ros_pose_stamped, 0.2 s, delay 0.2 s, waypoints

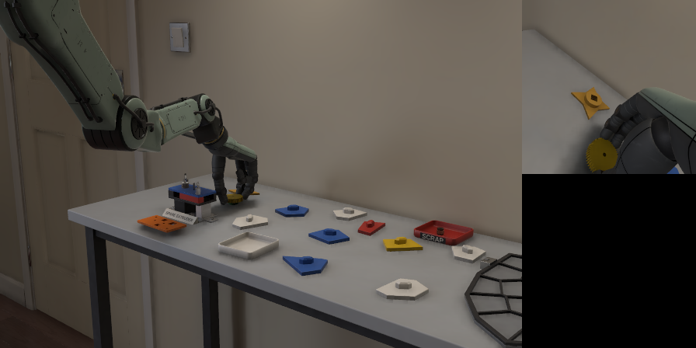R 768 266 29, 4 0 -100, 100 0 4, 43, tips 19 22 149, 30 84 150, 8 83 150, -14 48 80. Camera -401 -961 499, 70 68 -24, 69 -72 -1
pose: {position: {x: 0.7681, y: 0.2660, z: 0.0288}, orientation: {x: 0.707, y: 0.707, z: 0.014, w: 0.013}}
gripper: {position: 0.0428}
thumb: {thumb_x: 0.0194, thumb_y: 0.0220, thumb_z: 0.1491}
index: {index_x: 0.0304, index_y: 0.0842, index_z: 0.1505}
middle: {middle_x: 0.0081, middle_y: 0.0835, middle_z: 0.1501}
ring: {ring_x: -0.0137, ring_y: 0.0484, ring_z: 0.0796}

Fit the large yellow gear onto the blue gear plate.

pose: {position: {x: 0.7690, y: 0.2661, z: 0.0288}, orientation: {x: 0.707, y: 0.707, z: 0.013, w: 0.013}}
gripper: {position: 0.0265}
thumb: {thumb_x: 0.0204, thumb_y: 0.0359, thumb_z: 0.1470}
index: {index_x: 0.0305, index_y: 0.0800, index_z: 0.1493}
middle: {middle_x: 0.0081, middle_y: 0.0803, middle_z: 0.1490}
ring: {ring_x: -0.0137, ring_y: 0.0485, ring_z: 0.0742}
